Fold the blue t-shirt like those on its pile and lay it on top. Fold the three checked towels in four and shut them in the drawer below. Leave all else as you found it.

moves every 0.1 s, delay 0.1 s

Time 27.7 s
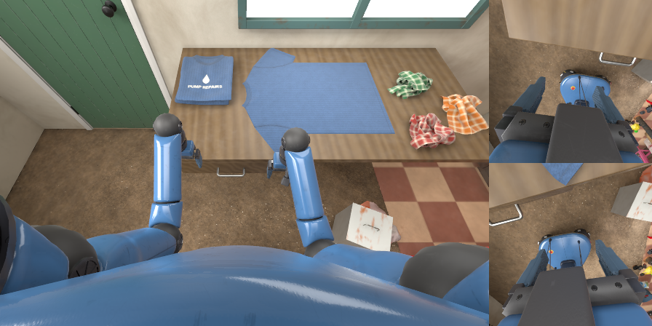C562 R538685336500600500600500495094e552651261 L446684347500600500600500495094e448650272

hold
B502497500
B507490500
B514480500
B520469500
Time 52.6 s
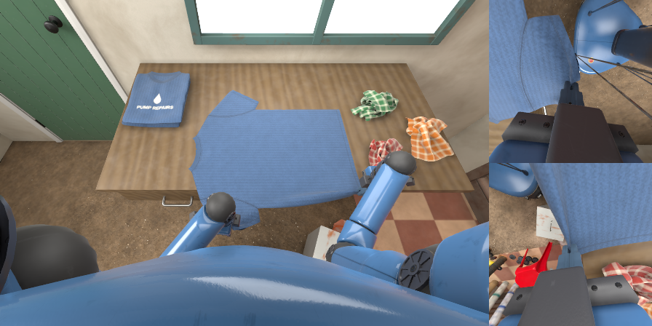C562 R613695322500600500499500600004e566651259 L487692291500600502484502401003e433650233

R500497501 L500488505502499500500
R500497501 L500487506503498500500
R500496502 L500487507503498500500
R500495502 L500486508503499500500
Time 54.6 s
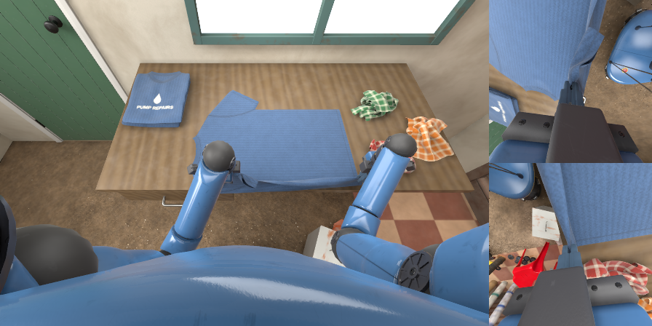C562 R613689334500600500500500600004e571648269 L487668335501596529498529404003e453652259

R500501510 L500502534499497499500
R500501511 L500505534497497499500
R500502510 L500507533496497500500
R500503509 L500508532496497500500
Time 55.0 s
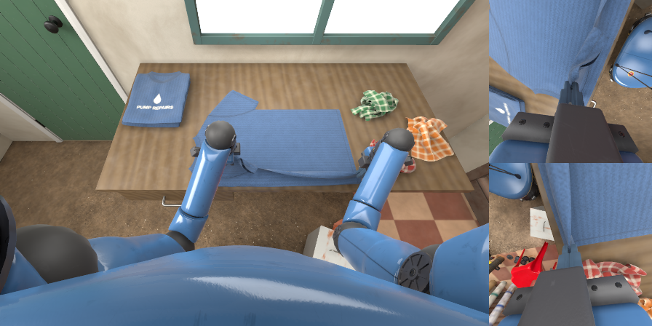C562 R613689339500600500500500600004e573647272 L487670350501597525502525403003e458649272

R500503509 L500509530496497500500
R500503508 L500510527496497500500
R500504508 L500511525496497500500
R500504508 L500513525496498499500
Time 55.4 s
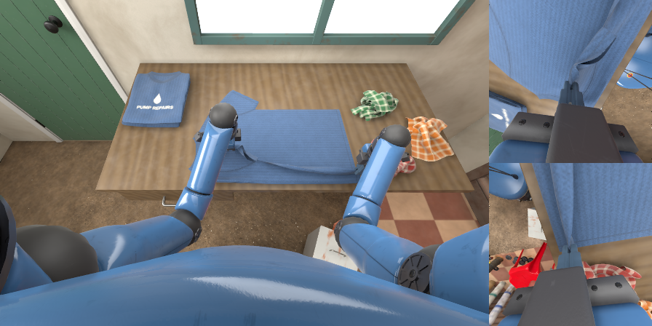C562 R613691342500600500500500600004e574645275 L488674363500598519506519402003e461645284

R500504507 L500514523497498499500
R500504506500501500500 L500515520497497500500
R500504505 L500515517497497500500
R500504504 L500514514497498500500
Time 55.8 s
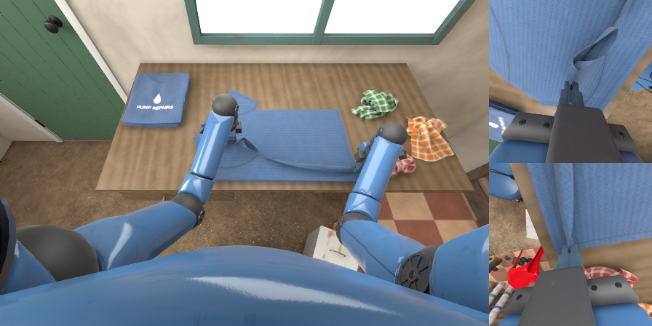C562 R613693345500600500500500600004e574645277 L488681373500599513510513401003e463640292

R500504503 L500514511497498500500
R500504503 L500514509497498500500
R500504502 L500514508497498499500
R500503502 L500514507497498499500
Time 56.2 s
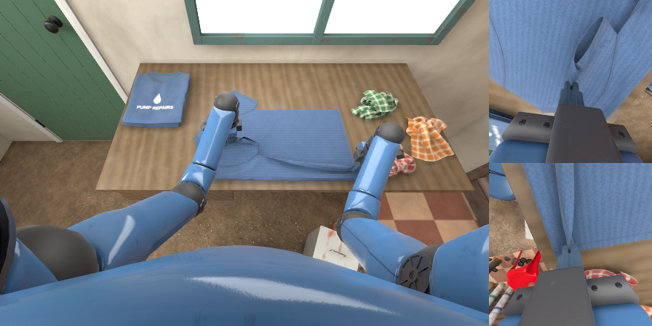C562 R613695347500600500501500600004e574644278 L488687378499600508513508401003e464637298

R500503502 L500512506497498500500
R500504501 L500512504497498500500
R500504501 L500512503498498500500
R500503501 L500512502498499500500
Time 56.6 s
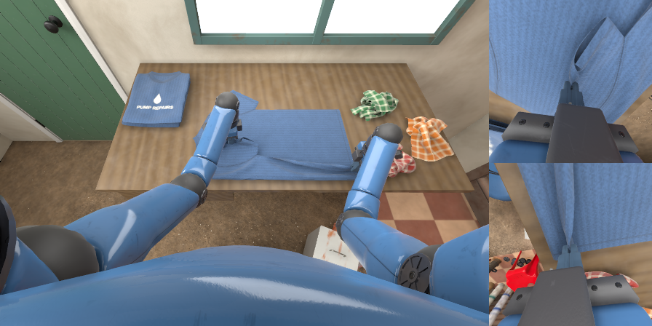C562 R613697348500600500501500600004e575644278 L488693380500600503516503401003e464634302

R500502500 L500510501498499500500
R500502500 L500509501
R500502500 L500505500499499500500
L500501500
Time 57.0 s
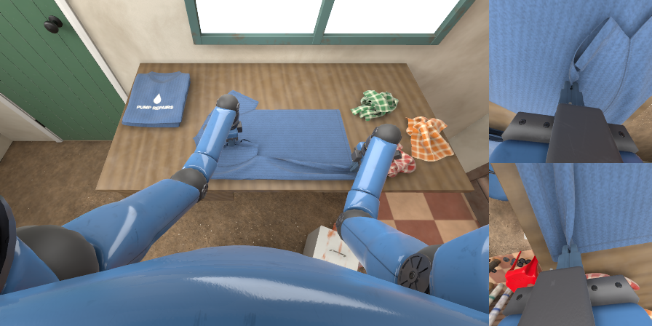C562 R613698348500600500501500600004e575644278 L488698381500600501517501401003e465632304

hold
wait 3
R500500499500500500510 L500500500500500500510
hold
R500500500
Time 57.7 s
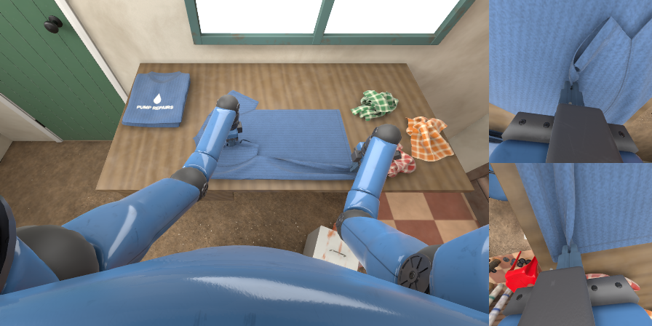C562 R613698348500600500501500600006e575644278 L488698381500600500517500402003e465632304

hold
R500500501500500500513 L500500501500500500514
hold
L500499501
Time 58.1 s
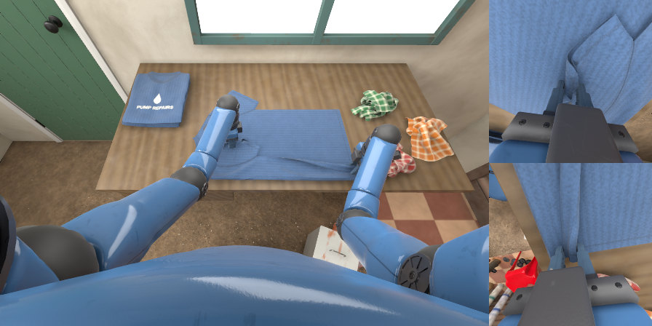C562 R613698348500600500501500600027e575644278 L488698381500600500517500402027e465632305

hold
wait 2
R500499500500500500507 L500500499500500500506
R500500501 L500500500
R500500502 L500500501
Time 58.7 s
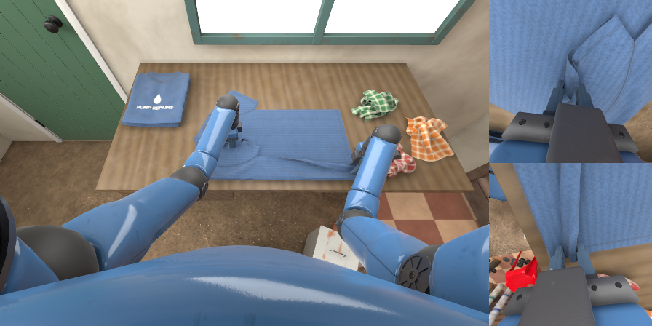C562 R613698348500600500501500600032e575644279 L488698381500600500517500402028e465632305

R500500502 L500499503
R500499503 L499500503
R500499504 L499500504
R500499504 L499500504
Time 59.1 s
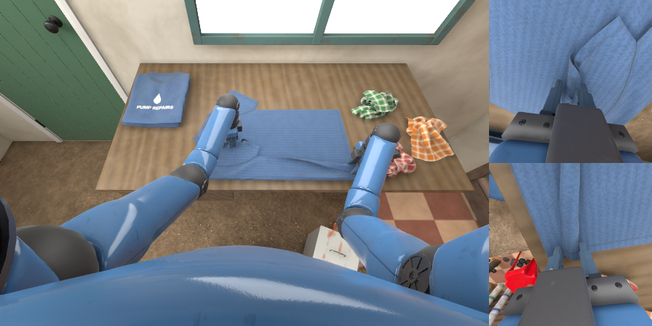C562 R613698350500600500501500600034e575643280 L488698382500600500517500402033e465631306

R500500503 L499499503
hold
hold
hold
R500499500502500500500 L500500500502500500500
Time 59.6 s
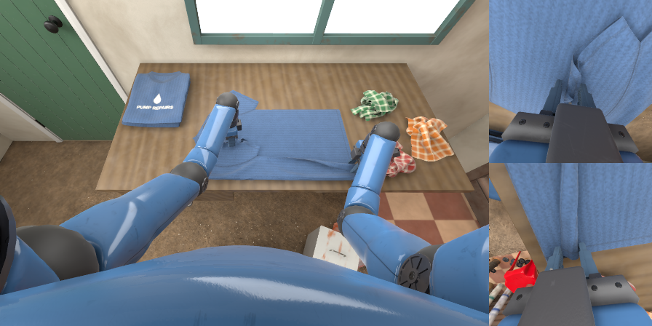C562 R613698351500600500501500600034e575643280 L487698383500600500517500402033e465630307

R501500501505500500500 L500500502504500500500
R501500502506500500500 L499500503506500501500
R501500503507500500500 L499500504507500502500
R501501503508500500500 L499501504507500502500
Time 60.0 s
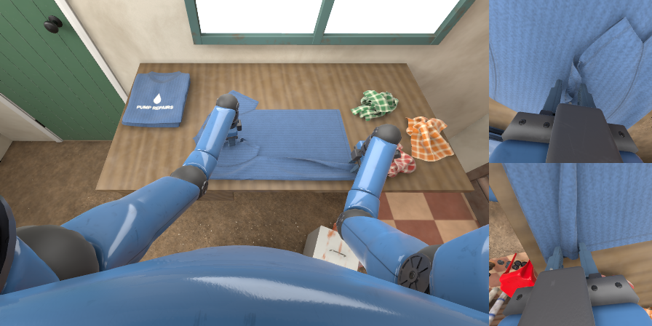C562 R614698351500600507500493600034e574644277 L487698384499600507517507402033e465633303

R501501504507500500500 L499501505507500501500
R500500505505500500500 L499501506506500501500
R500500505504500500500 L498499507505500501500
R500500506 L498499507
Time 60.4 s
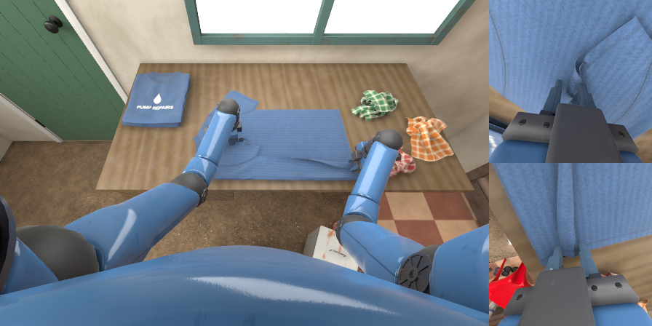C562 R614698353500599516500484599034e574645275 L487698387497599517517517403033e464635301

R500500507 L498500507502500500500
R500500509 L499500508
R500500510 L499500508501500500500
R500499511 L498499509502500500500
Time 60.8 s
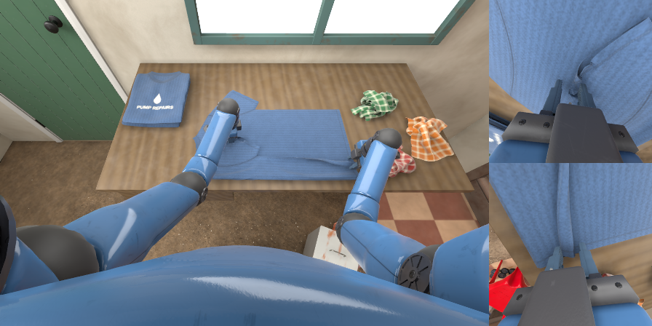C562 R614699357500598517500483598034e575644278 L486698390497598519517519403033e465633303

R500500512 L498500509
R500500513 L498500510501500501500
R501499514 L499499510501500501500
R500500513 L499499510501500500500
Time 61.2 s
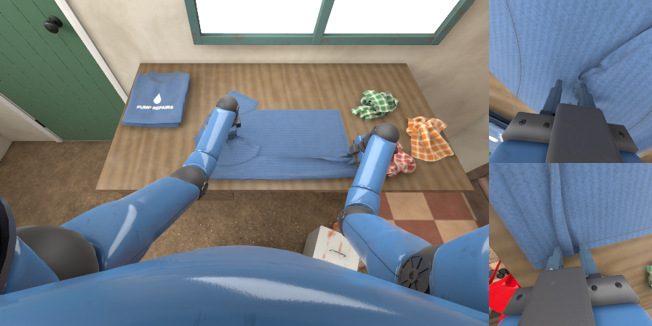C562 R614699362500598517500483598034e576642283 L485698395496598521517522404033e465630307

R500500513 L498500510502500500500
R500500513 L498500509
R500499512 L498500508
R500499511 L499499508501500500500
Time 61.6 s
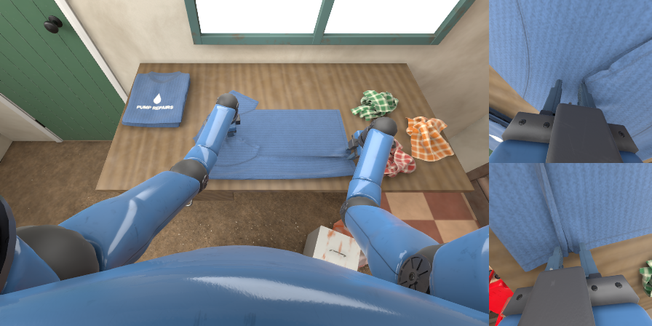C562 R614699368500599517500483599034e578639287 L485698399496597523517523404033e465627310

R500499509 L499500506
R499500505 L499499504
hold
hold
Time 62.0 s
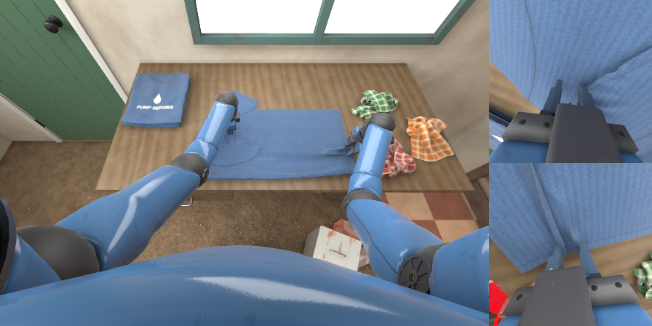C562 R614699371500599517500483599034e578637289 L484698401496597524517524404033e465626311

hold
hold
R500495500 L500497500501500500500
R500490499 L500493500502501499500
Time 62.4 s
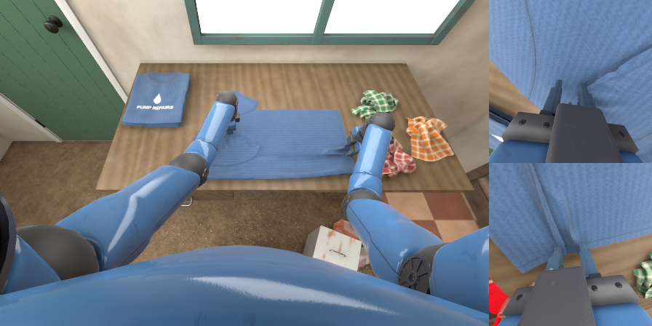C562 R614698371500598517500483598034e578637290 L484698401496597524517524404033e465626311

R500488498 L500491500503502499500
R500488496 L500489501504502499500
R500490494 L501489501504502498500
R500494493 L501489501504502498500
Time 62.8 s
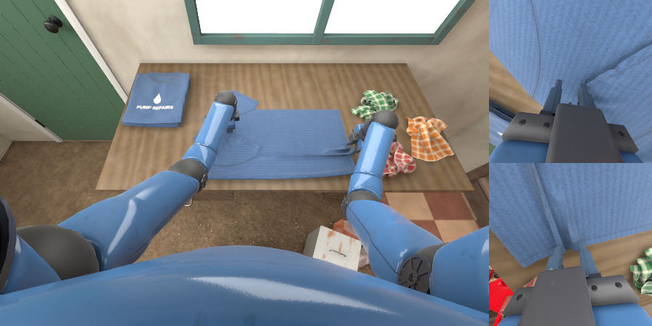C562 R614693370500598518500482598034e578638288 L485694401498596529515529405033e464630307

R500498487 L501491500504502499500
R499500481 L501491500503503499503
R499501476 L500493498499503499500
R499502475 L499493496496503500500
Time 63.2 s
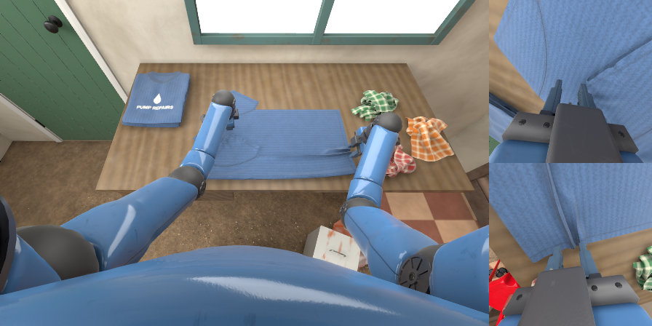C562 R614693364500598517500483598034e576642282 L485690401502594533512532406033e463632305

R499503479 L499494493495503501500
R499504486 L500495491495502501504
R499506492 L500496489495502501500
R500507496 L499497489495502501500
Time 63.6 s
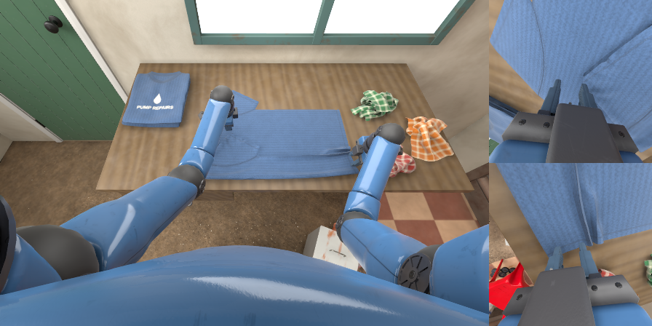C562 R613694356500598518501482598034e574645276 L485688398502597526508526404037e463632306

R500509498 L499498489495502501500
R500510499 L499498489496502501500
R500509499 L499499490497502500500
R500508499 L499500492497501500503
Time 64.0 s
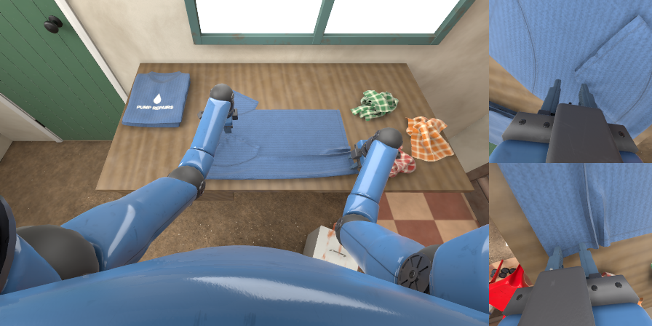C562 R613698355500598517500483598034e574645275 L484687393501598519505519402037e463633304

L499500496
hold
hold
R500501500
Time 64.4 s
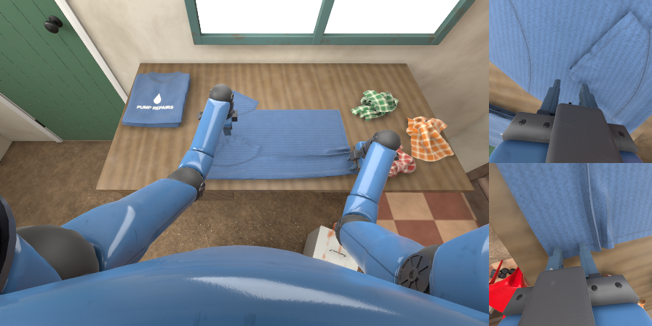C562 R613700355500598517500483598033e574645275 L484687392501598517504517402040e463633304

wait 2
R500501497
R500501494
R500501491
R500501489
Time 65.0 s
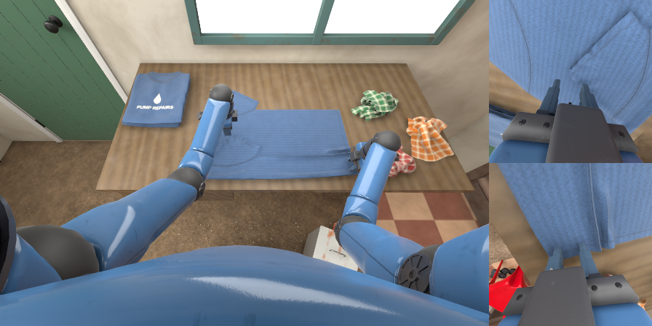C562 R613700353500598517500483598033e573646273 L484687392501598517504517402040e463633304

R501501488
R501501488
R501501489
R500501491
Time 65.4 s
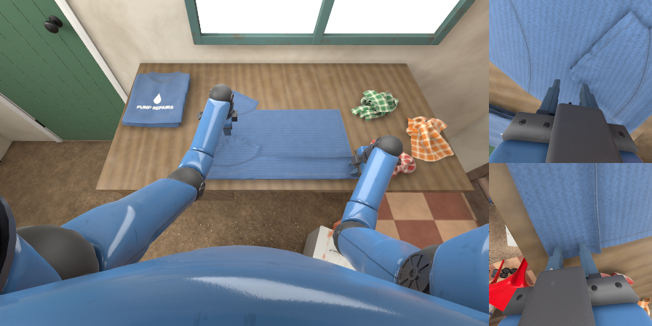C562 R614700349500598518500482598033e572647270 L484687392501598517504517402040e463633304

hold
hold
hold
R500494500 L496496500500499500500
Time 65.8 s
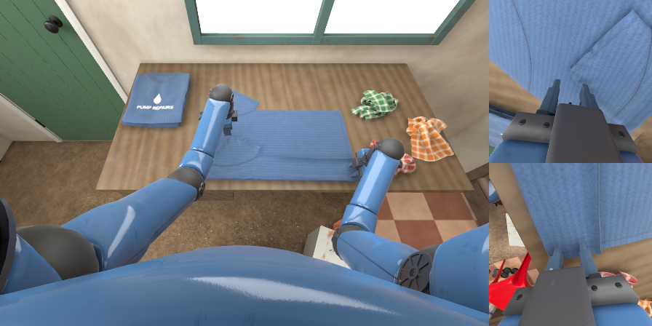C562 R614700347500598518500482598033e571648269 L484687392501598517504517402040e463633304

R500487500 L492492501501498500497
R500482501 L490490502502497499500
R499479502 L488489502502496499500
R498476504 L485487502501495499500
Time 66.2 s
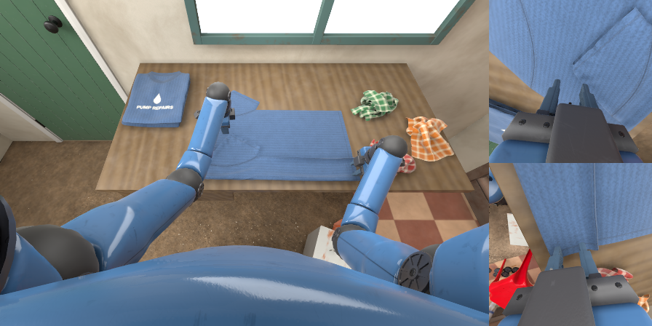C562 R613694347500598517501483598034e572647270 L480684392501598519508519402037e461634304

R496475506501499499500 L485485503501495499497
R492474512502497499500 L484484504502495499500
R488474519503495499500 L484484503502495499500
R483474526503495499500 L484485503502495499500
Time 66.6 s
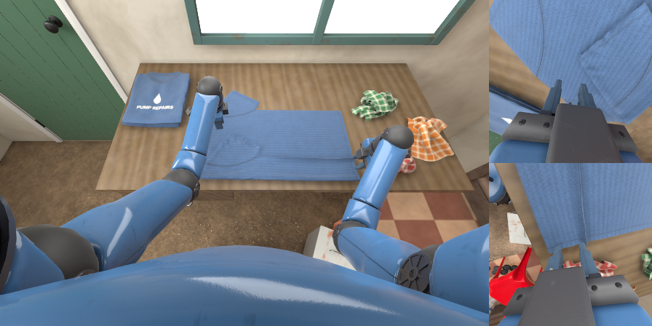C562 R611683351501598520497480598034e572646274 L474677394501598522516521404034e458634304

R479476530502496499497 L484486503502495499500
R477478534503496499500 L486487503502496499500
R476481534503496499500 L487488503502496499497
R478483531502497499500 L489489502501496499500
